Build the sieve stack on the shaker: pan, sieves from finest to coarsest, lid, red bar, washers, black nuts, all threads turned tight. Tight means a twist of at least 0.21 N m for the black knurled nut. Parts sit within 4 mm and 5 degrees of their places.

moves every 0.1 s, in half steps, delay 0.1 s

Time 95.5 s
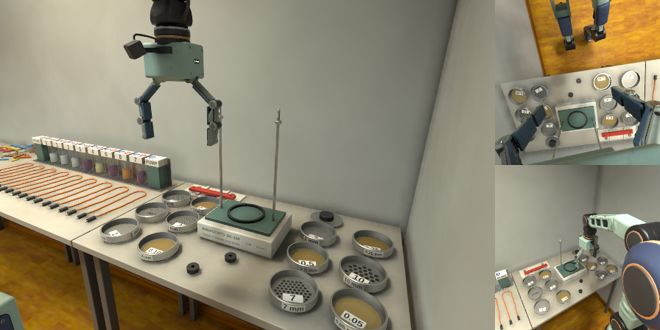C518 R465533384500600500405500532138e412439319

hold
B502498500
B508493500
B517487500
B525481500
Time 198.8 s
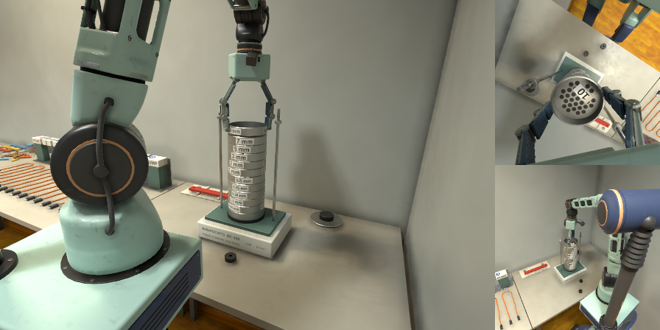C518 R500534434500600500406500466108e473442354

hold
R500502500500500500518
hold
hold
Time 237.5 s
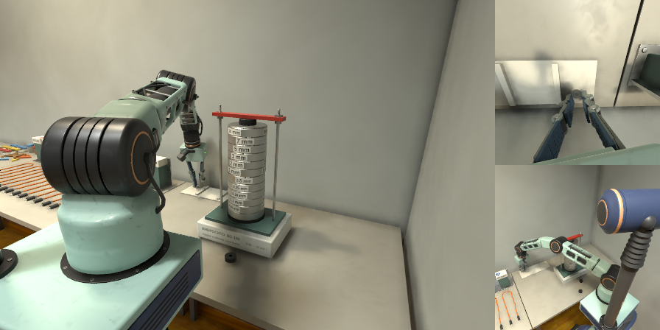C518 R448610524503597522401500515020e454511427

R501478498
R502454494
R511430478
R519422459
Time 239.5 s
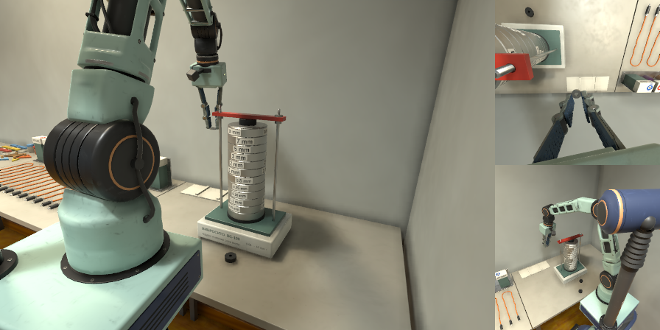C518 R473534469504597523401500515019e464444369

R529422438
R527428444
R521444457
R515462470
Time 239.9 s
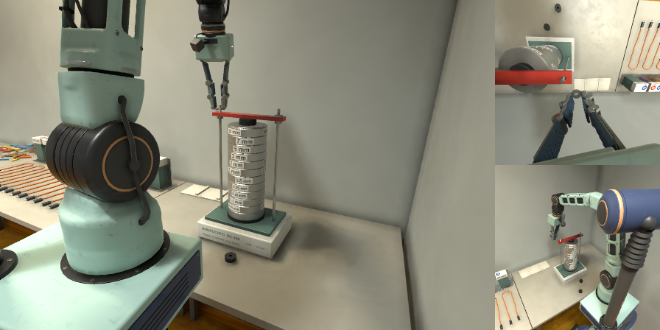C518 R479517455504597523401500516019e458440354

R509480487
hold
hold
hold
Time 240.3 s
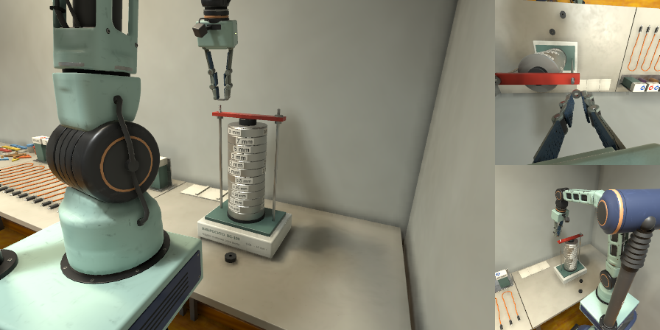C518 R481512451504597522401500516019e457439351

hold
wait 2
R499502489
R498502477
R498502475
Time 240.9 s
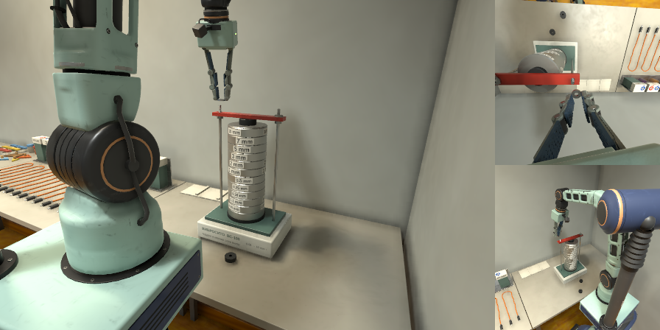C518 R481512450504597522401500516019e457439351

R498504480
R500506487
R499506492
R500512494
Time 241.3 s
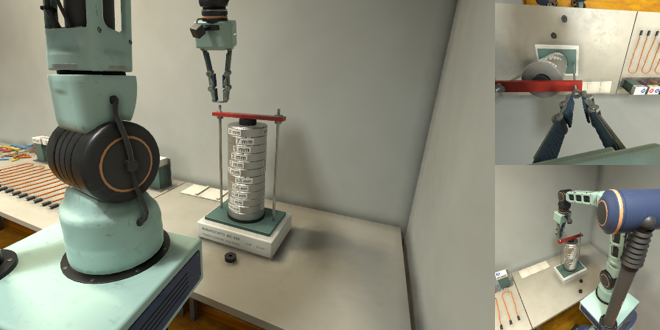C518 R481513446504597522401500516019e454438347

R498518499
R500512500
hold
hold
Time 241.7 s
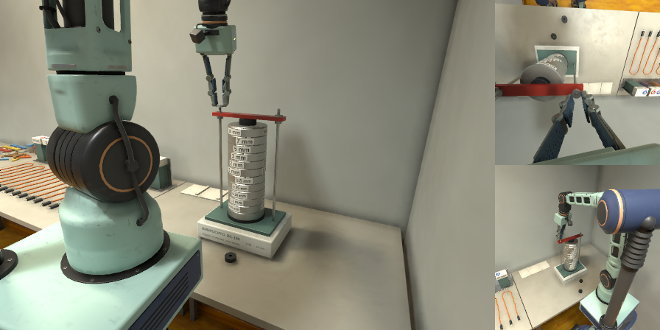C518 R481516445504597522401500516019e454438346

R500510500
R500522500
R500520500
R500510500500500500516
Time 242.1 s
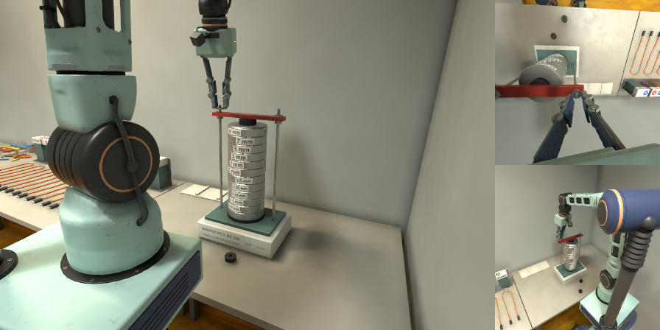C518 R481518445504597522401500516019e454438347

hold
hold
hold
R500498500500500500473
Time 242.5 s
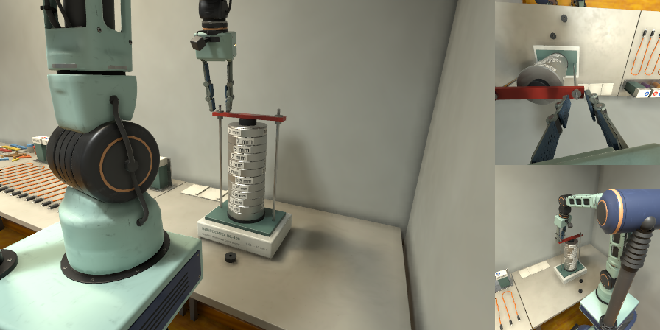C518 R481520445504597522401500516036e454438347

R500486500
R500468500
R500452500
R500444500
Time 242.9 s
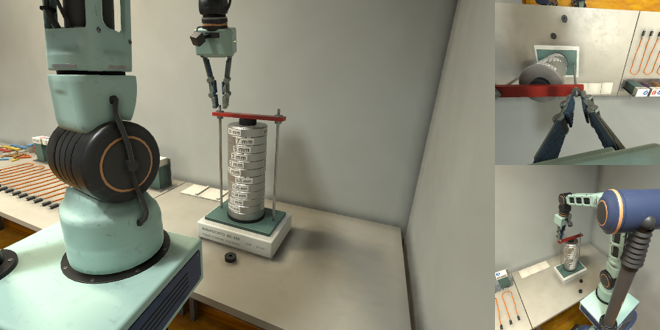C518 R481516445504597522401500516010e454438346

R500454500
R500468500
R500484500
hold
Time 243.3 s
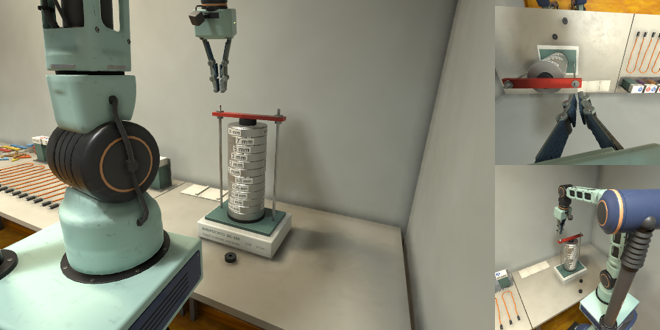C518 R481506445504597522401500516007e454438346

hold
hold
B495500500
B483500500
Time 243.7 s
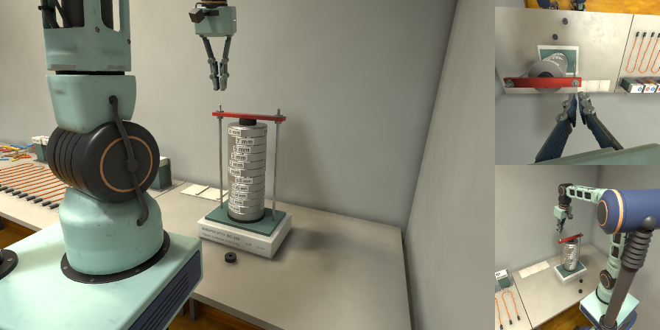C518 R481506445504597522401500516007e454438346

B469500500
B461499500
B465499500
R502500501 B479499500
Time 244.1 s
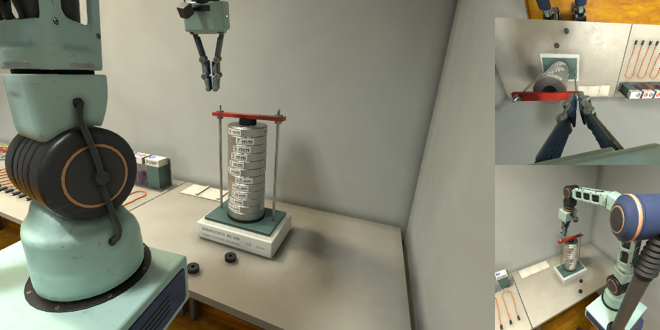C518 R476505432504597522401500516007e450438335

hold
hold
hold
hold
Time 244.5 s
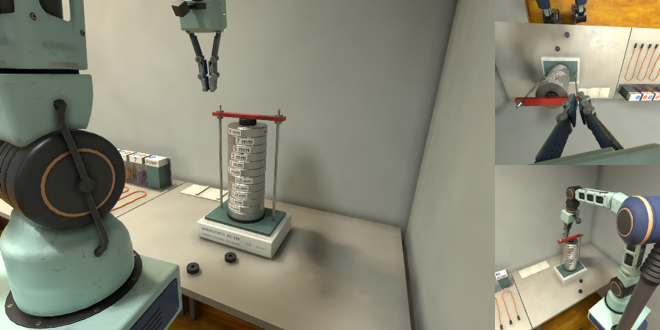C518 R476506429504597522401500516007e448438330

hold
hold
R499520492500496500540
R496544480500490500540
R493568471497484500540
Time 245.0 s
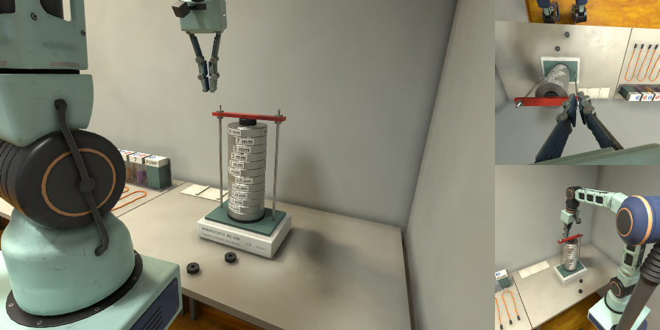C518 R475507429504597522401500514007e448438330

R492584464494478500500
R491594461494476500500
R493596459494476500500
R491598458492476501500
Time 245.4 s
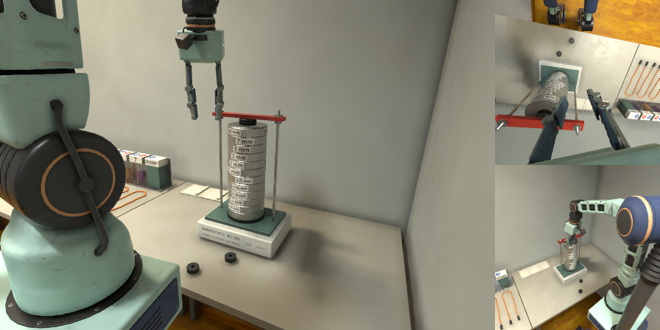C518 R474525421500598520400500499047e447438327

R491598458490478499500
R492598457491476498500
R492598457493476499500
R491598458493476499500
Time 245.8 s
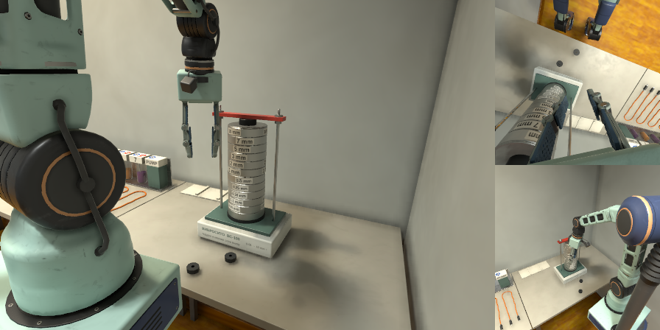C518 R472547412497599513402500481047e448438329

R490598460493476496500
R491596458493476496500
R493596459493476496500
R493598459493478496500
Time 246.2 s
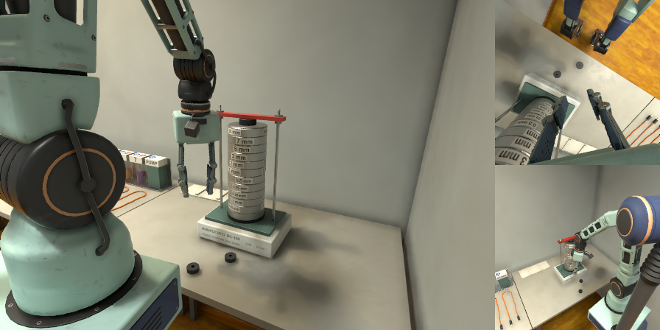C518 R470569402497600507407500463047e453439337

R493598459493478496500
R494598461494478495500
R495596466495480496500
R495578478497488497500
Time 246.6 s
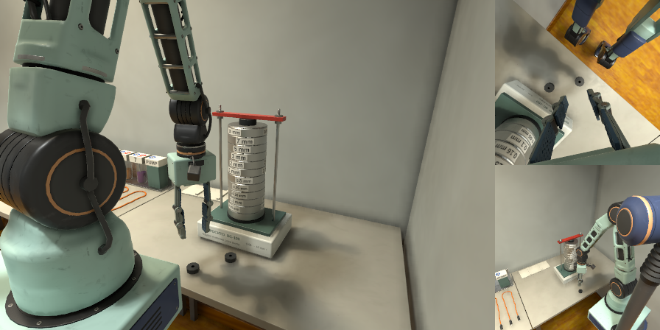C518 R468591394499600501415500447047e461444352

R499558489
R500534497
R500516500
hold
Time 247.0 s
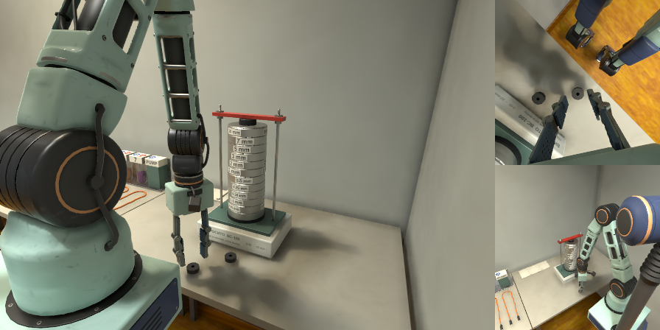C518 R467604390500600500418499443047e465451365

hold
hold
R501514498500498500500
R501528498
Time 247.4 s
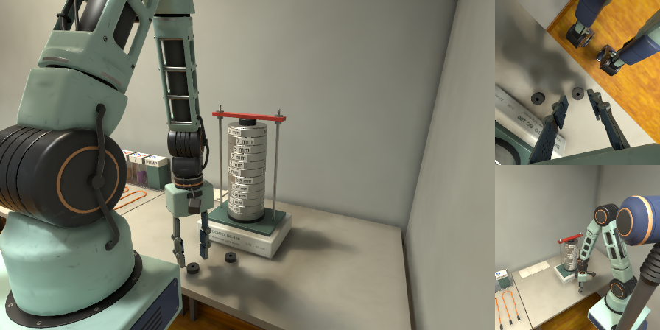C518 R467605391500600500418500443047e464451366

R501528498
R500518500
R500514500
R500512500
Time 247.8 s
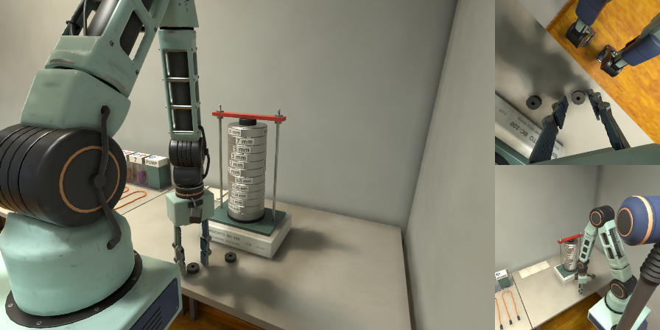C518 R468610390500600500418500442047e465455372

R500508500
hold
hold
R500500500501500498473
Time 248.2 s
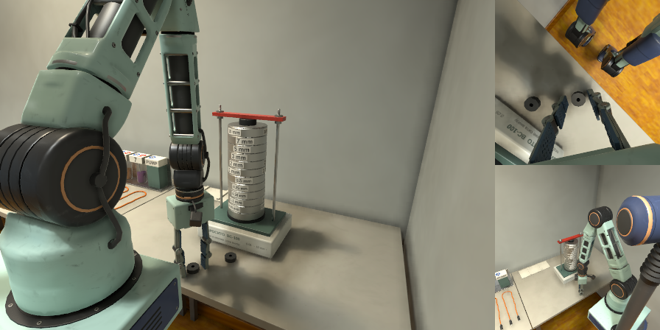C518 R468612390500600500418500442047e465456374

hold
hold
hold
hold
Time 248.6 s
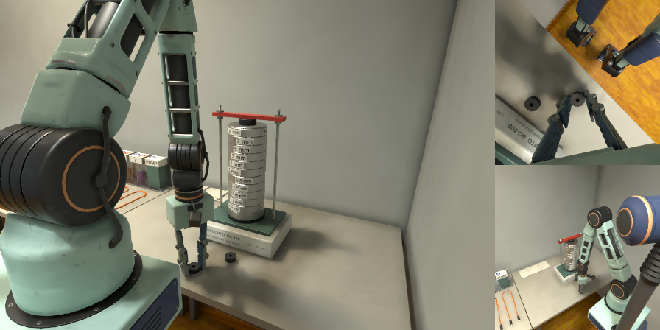C518 R468612390500600500418500442031e464456374

hold
hold
hold
R500478500
R500454503499496502500
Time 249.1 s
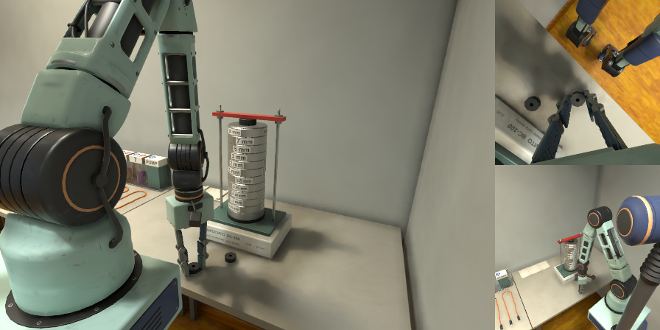C518 R468611390500600500418500442031e464456374

R501430514499480502500
R505414528500464500500
R507406538500450500500
R508406543499440502500
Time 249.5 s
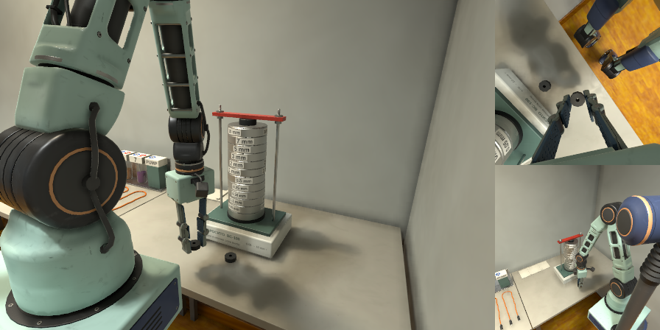C518 R468595394501600500431501428031e464447359

R509404548499436502500
R509406548500436503500
R509408548500436503500
R509408548502434501500
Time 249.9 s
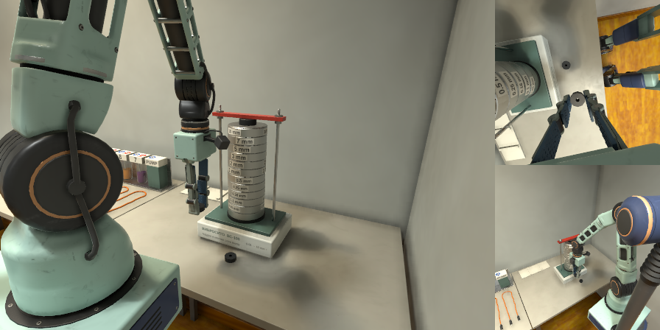C518 R471574404500600500472500404031e462442345

R509408548500434500500
R511406549500434500500
R511408549500434500500
R511406549502434501500
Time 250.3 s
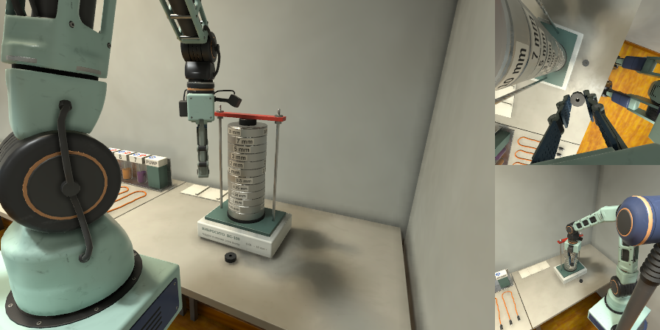C518 R473554415500600500521500402031e459441341

R511406549502434501500
R511408549500434500500
R511410549500434500500
R512412550500434500500
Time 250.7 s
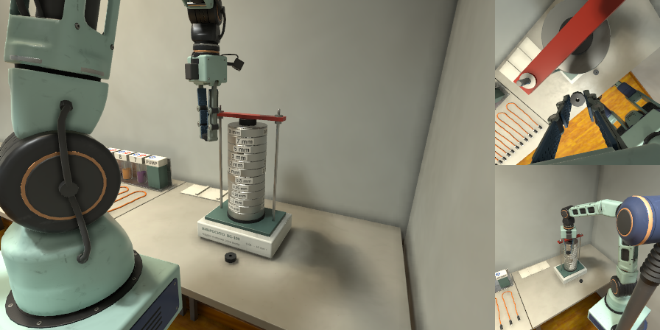C518 R475533425500600500566500424031e460441341

R514416551500436500500
R517426551500442500500
R513444540502456501500
R509464529502470501500
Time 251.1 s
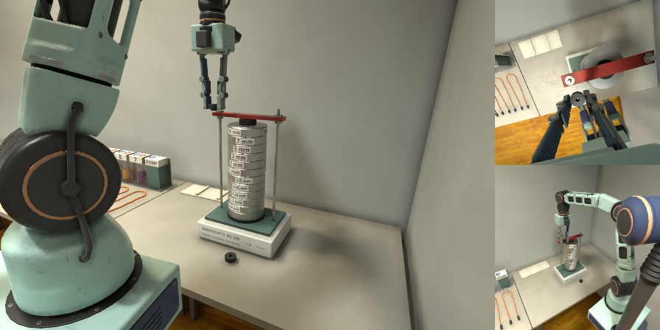C518 R478515436500600500592500461031e467444348

R505482515500484500500
hold
hold
hold
